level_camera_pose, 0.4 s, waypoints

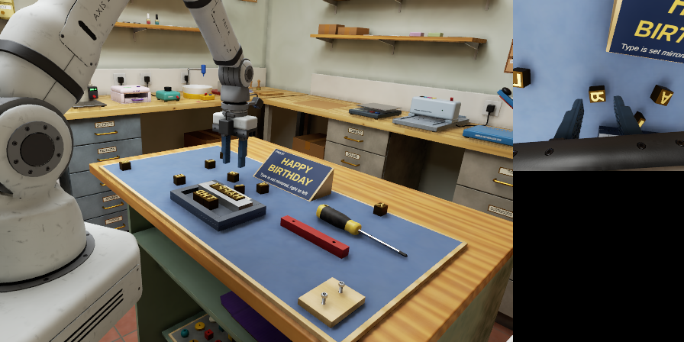R -45 293 899, 1 100 -1, 82 -1 -58, 40. Base. Camera 360, 2 33 94, 100 -5 0
R489573475501600499582499442040 B500500500

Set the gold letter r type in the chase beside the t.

R489574476501600500583499444040
